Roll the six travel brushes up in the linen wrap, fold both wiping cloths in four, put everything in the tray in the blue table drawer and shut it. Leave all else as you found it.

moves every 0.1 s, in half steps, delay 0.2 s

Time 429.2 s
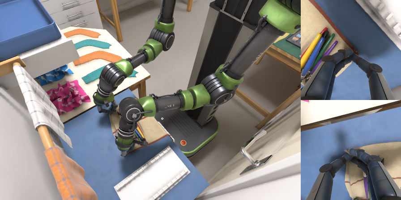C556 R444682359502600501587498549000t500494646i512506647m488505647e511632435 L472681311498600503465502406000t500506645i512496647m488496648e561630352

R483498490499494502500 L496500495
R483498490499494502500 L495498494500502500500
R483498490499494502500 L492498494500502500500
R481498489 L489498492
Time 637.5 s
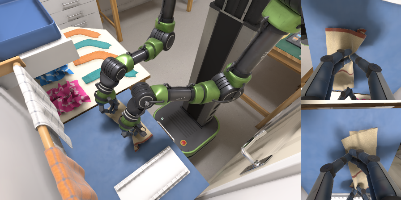C556 R449673355502600496576501565000t500495646i512504647m488504647e512633436 L475674326498600503424501435000t500506647i512494647m488493648e572633357

hold
hold
hold
hold
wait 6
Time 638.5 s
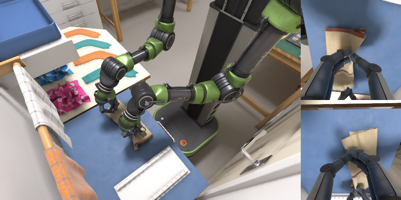C556 R449673355502600496576501565000t500495646i512504647m488504647e512633436 L475674326499600503424501435000t500506647i512494647m488493648e572633357

hold
hold
hold
hold
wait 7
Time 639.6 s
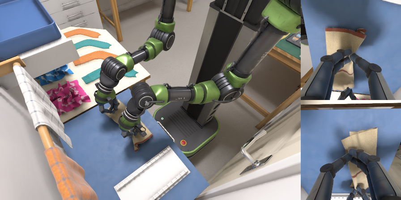C556 R449673355502600496576501565000t500495646i512504647m488504647e512633436 L475674326498600503424501435000t500506647i512494647m488493648e572633357

hold
hold
hold
hold
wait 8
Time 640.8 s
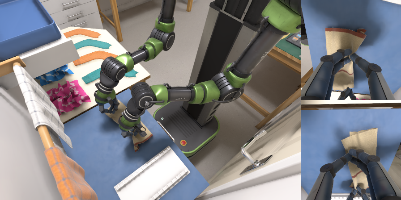C556 R449673355502600496576501565000t500495646i512504647m488504647e512633436 L475674326499600503424501435000t500506647i512494647m488493648e572633357

hold
R500500500m500500499
R500502500t500497500i500503500m500503500
R498504499t500488500i500511500m500511500
R498504499t500483500i500517500m500514500
R498504499t500485500i500516500m500515500
R498506499
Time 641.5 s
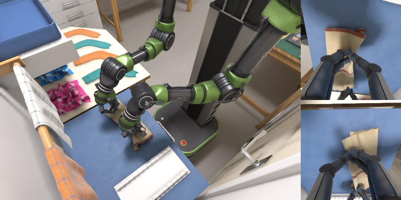C556 R448674354502600496576501565004t500488646i512509647m488510647e512633436 L475674326499600503424501435000t500506647i512494647m488493648e572633357

R497506498m500506500
R497506498
R497506498
R498506499
